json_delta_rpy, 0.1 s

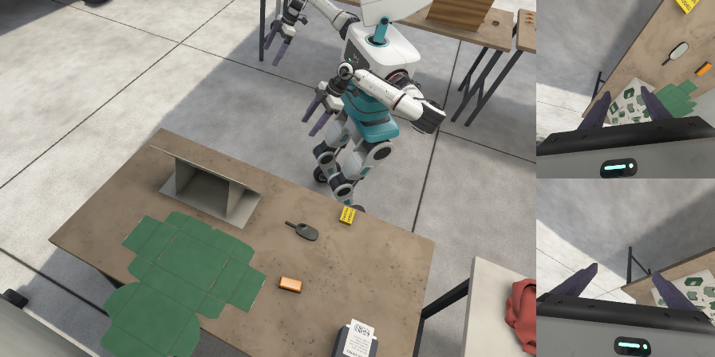R 448 -251 326, 42 0 -91, 0 100 0, 128. L 448 249 327, 42 0 -91, 0 100 0, 70. Base. Camera 909 1080 1220, -21 -56 -80, -96 29 4

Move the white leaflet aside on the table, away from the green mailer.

{"base": {"forward": 13.4, "left": 0.0, "turn_left": 0.0}}
